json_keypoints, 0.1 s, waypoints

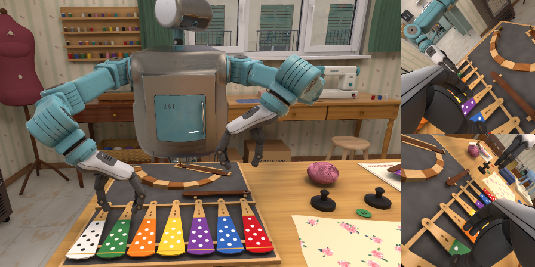R 618 -119 62, 0 0 -100, -2 100 0, 48, tips 15 16 124, 21 78 126, 4 79 125. L 580 159 144, 0 0 -100, 1 100 0, 48, tips 15 -16 124, 21 -78 126, 4 -79 125. Base. Camera 1112 49 385, -95 3 -30, 3 100 -1
{"right": {"points": [618.1, -118.9, 181.5, 618.9, -153.3, 61.7, 617.7, -85.6, 61.3], "thumb": [15.3, 16.0, 124.4], "index": [21.0, 78.1, 125.6], "middle": [4.2, 79.3, 125.4]}, "left": {"points": [580.3, 159.6, 264.1, 580.3, 193.3, 144.0, 579.8, 125.5, 144.1], "thumb": [15.3, -15.8, 124.4], "index": [21.0, -78.1, 125.6], "middle": [4.2, -79.1, 125.4]}, "base": [0.0, 0.0, 0.000]}

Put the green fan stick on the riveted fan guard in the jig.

{"right": {"points": [621.4, -116.1, 175.5, 621.3, -147.0, 55.6, 621.3, -85.9, 55.4], "thumb": [15.3, 17.0, 124.4], "index": [21.0, 75.1, 125.6], "middle": [4.2, 75.3, 125.4]}, "left": {"points": [580.0, 159.0, 264.6, 579.4, 189.1, 144.5, 579.3, 128.5, 144.7], "thumb": [15.4, -16.8, 124.4], "index": [21.1, -75.1, 125.6], "middle": [4.2, -75.1, 125.4]}, "base": [0.0, 0.4, 0.000]}
